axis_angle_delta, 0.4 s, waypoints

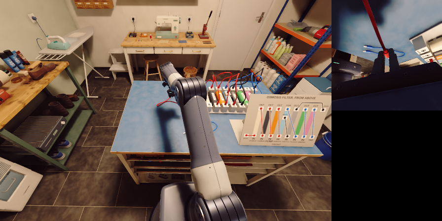R 607 69 124, -32 -40 -86, 87 -47 -10, 13. Base. Camera 21 155 692, 68 1 -74, 2 -100 0

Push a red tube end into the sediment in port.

position: -0.2 -5.2 4.9; rotation: 0.18 0.41 0.89 25.7; gripper: 0.0
base: 0.0 0.0 0.0
